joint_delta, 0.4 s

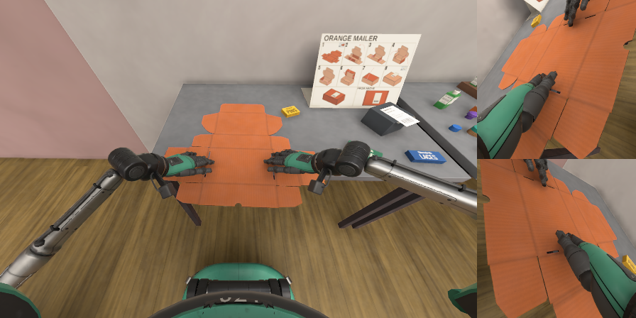R joints 42 69 -55 124 57 -49 10, 427 -171 782, -1 -2 -100, 73 68 -3, 25, tips 55 104 75, 27 144 97, 11 144 111, -18 145 97, -40 122 85. L joints 9 44 -17 127 44 -69 -3, 420 164 780, -1 2 -100, -77 64 2, 26, tips 55 -104 75, 27 -144 96, 9 -147 109, -16 -140 103, -40 -122 85. Torso joints 213. Base. Head 0 43. Camera 150 0 1255, 61 0 -79, 0 -100 0

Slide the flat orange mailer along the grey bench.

R507497498498513481490497t500500500i499500500m499496503r500500500l500500500 L519500495496508474503497t500500500i500500500m499505504r499496496l500500500
